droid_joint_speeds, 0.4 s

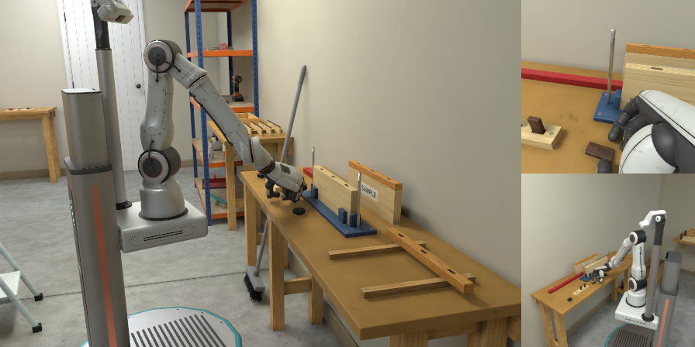R joints 40 0 142 73 41 -90, 485 -118 8, 18 47 -86, 93 -37 0, 18, tips 24 39 154, 24 94 156, 8 61 105, -14 57 94, -30 55 85. Torso joints 383. Base. Camera -338 -1493 511, 45 86 -25, 88 -47 -2

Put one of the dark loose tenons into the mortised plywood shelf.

[0.00, 0.04, 0.00, 0.07, -0.01, -0.08, 0.87, 0.000, 0.000, 0.000, 0.000, 0.000, 0.000, 0.000, 0.000, 0.000, 0.000, 0.000, 0.000, 0.000, 0.000, 0.000, 0.000, 0.000, 0.000, 0.000]
